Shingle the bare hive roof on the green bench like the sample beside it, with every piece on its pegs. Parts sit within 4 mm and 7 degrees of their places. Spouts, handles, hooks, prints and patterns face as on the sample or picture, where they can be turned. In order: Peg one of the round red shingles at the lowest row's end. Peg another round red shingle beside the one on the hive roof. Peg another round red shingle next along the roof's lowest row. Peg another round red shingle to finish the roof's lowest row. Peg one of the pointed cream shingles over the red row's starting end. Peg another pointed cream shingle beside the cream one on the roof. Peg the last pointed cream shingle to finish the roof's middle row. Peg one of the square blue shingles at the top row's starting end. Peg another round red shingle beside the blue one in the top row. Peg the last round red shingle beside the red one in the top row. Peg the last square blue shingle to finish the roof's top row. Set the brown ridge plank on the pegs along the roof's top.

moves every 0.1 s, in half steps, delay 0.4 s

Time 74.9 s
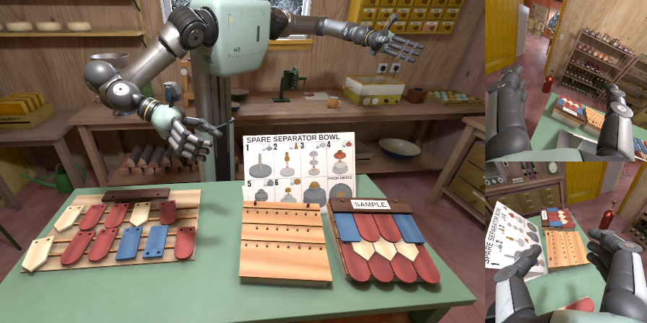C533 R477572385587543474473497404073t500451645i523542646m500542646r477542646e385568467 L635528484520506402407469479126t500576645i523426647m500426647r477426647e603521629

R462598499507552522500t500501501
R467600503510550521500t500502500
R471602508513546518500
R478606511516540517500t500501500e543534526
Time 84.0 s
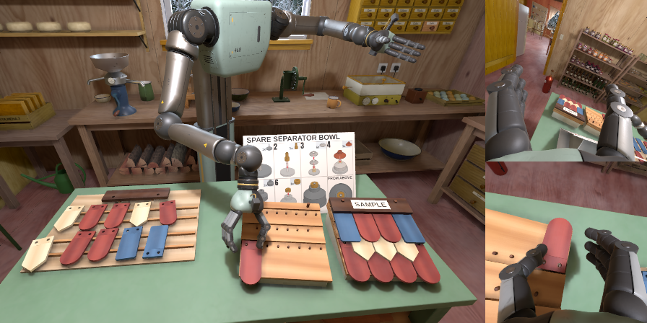C533 R501636361497579439404480479060t500460645i523537647m500538647r477542647e431590453 L635528484520506402407469479126t500576645i523426647m500426647r477426647e603521629

R416502547495488497500e451500592
R416504551495488497500e450490589
R416506556496488500500e446480585
R416508560496488503500e444470579
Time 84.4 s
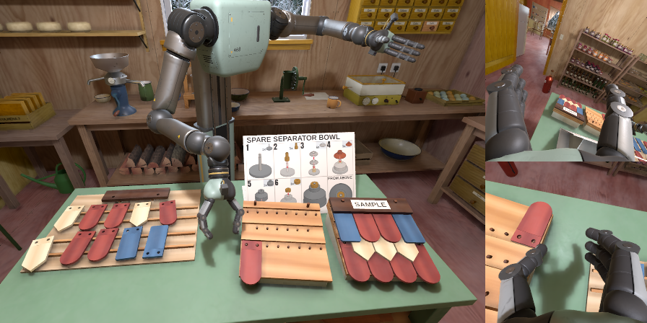C533 R482633372508578438405487470061t500459645i523539646m500539646r477539647e418594472 L635528484520506402407469479126t500576645i523426647m500426647r477426647e603521629

R416510565498490504500e445464577
R418512568500492504500e448458577
R423514568502492505500e454454573
R424518569504492506500e460450570
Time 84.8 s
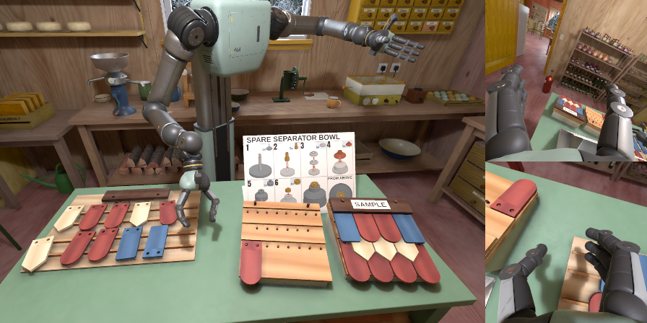C533 R464634383515576436409486462061t500459645i523539646m500539646r477539647e407592493 L635528484520506402407469479126t500576645i523426647m500426647r477426647e603521629

R425522568504494506500e466450566
R432526564505496507500e476456560
R441530555505498507500e486466549
R459530537e494480533
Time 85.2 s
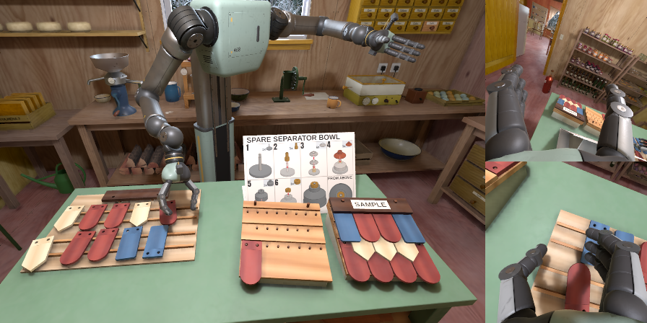C533 R447637398516577438412483455061t500459645i523539646m500539646r477539647e395583510 L635528484520506402407469479126t500576645i523426647m500426647r477426647e603521629

R479526519
R490516506
hold
hold
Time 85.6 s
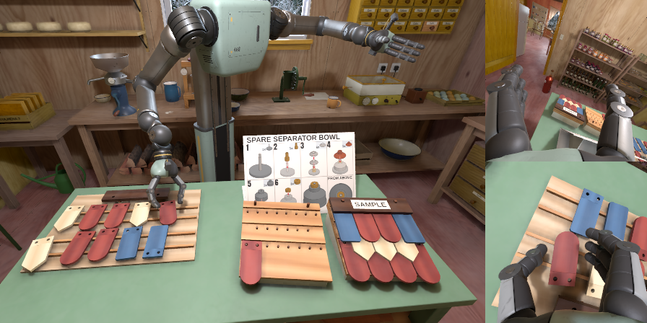C533 R433643411514580441414480452061t500459645i523539646m500539646r477539647e389573523 L635528484520506402407469479126t500576645i523426647m500426647r477426647e604521629

hold
hold
hold
hold
R500508500
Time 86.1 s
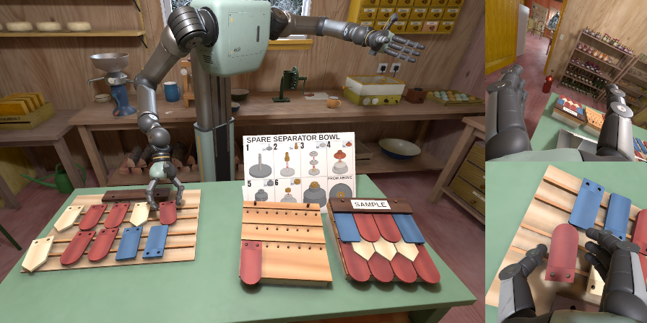C533 R432646412514580441414480452061t500459645i523539646m500539646r477539647e390573525 L635528484520506402407469479126t500576645i523426647m500426647r477426647e604521629

R500516500
R500528500
R499534502t500502500i500498500m500498500r500498500
R499530502t500505500i500495500m500495500r500495500
R500522500
Rt500505500i500495500m500495500r500495500
